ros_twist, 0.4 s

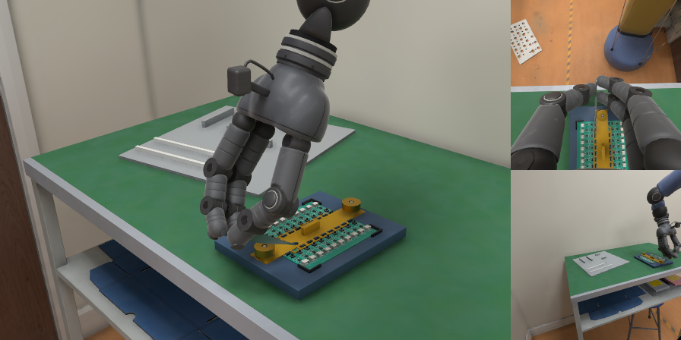R 641 -305 865, -53 -6 -85, -11 99 0, 0, tips 0 -9 177, 15 9 178, -15 11 178. Camera 390 -819 1189, 43 80 -41, 87 -50 -5

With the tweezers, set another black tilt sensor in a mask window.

twist: {linear: {x: -0.002, y: -0.002, z: -0.012}, angular: {x: 0.00, y: 0.00, z: 0.00}}
gripper: {position: 0.000}
thumb: {thumb_x: 0.000, thumb_y: 0.000, thumb_z: 0.000}
index: {index_x: 0.000, index_y: 0.000, index_z: 0.000}
middle: {middle_x: 0.000, middle_y: 0.000, middle_z: 0.000}
